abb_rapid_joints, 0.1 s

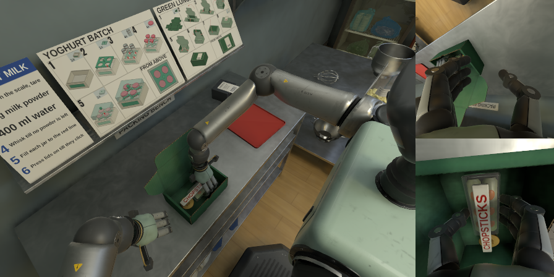R joints 92 7 -119 86 -61 4 -8, 516 -19 31, 0 0 -100, -100 4 0, 53, tips 0 -37 145, 23 34 147, 0 34 147, -23 34 146. L joints 119 69 -124 124 -57 9 24, 471 254 197, 16 -34 -93, 54 82 -21, 52, tips 0 36 145, 23 -34 147, 0 -34 147, -23 -34 147. Torso joints 761. Base. Camera 174 314 886, 44 -49 -76, -77 -63 -4
T_ROB_R: MoveAbsJ [92.5,7.2,-119.4,85.8,-61.1,4.3,-8.4], vmax, fine, tool0;
T_ROB_R: g_MoveTo 53.2;
T_ROB_R: Set_thumb [0.0,-36.8,144.7];
T_ROB_R: Set_index [23.0,34.2,146.6];
T_ROB_R: Set_middle [0.0,34.1,146.6];
T_ROB_R: Set_ring [-23.0,34.1,146.4];
T_ROB_L: MoveAbsJ [119.4,68.5,-123.6,123.9,-57.1,9.0,24.0], vmax, fine, tool0;
T_ROB_L: g_MoveTo 52.0;
T_ROB_L: Set_thumb [0.0,35.7,144.7];
T_ROB_L: Set_index [23.0,-33.7,146.8];
T_ROB_L: Set_middle [0.0,-34.0,146.5];
T_ROB_L: Set_ring [-23.0,-33.8,146.6];
Set_torso [761.3];
Set_base [0.0,0.0,0.0];

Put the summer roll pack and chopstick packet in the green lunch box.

T_ROB_R: MoveAbsJ [92.1,6.9,-119.6,85.3,-60.9,4.0,-8.5], vmax, fine, tool0;
T_ROB_R: g_MoveTo 53.0;
T_ROB_R: Set_thumb [0.0,-37.8,144.7];
T_ROB_R: Set_index [23.0,35.2,146.6];
T_ROB_R: Set_middle [0.0,35.1,146.6];
T_ROB_R: Set_ring [-23.0,35.1,146.4];
T_ROB_L: MoveAbsJ [119.3,68.4,-123.6,123.7,-57.1,9.1,24.0], vmax, fine, tool0;
T_ROB_L: g_MoveTo 52.2;
T_ROB_L: Set_thumb [0.0,35.6,144.7];
T_ROB_L: Set_index [23.0,-33.4,146.8];
T_ROB_L: Set_middle [0.0,-33.5,146.5];
T_ROB_L: Set_ring [-23.0,-34.2,146.7];
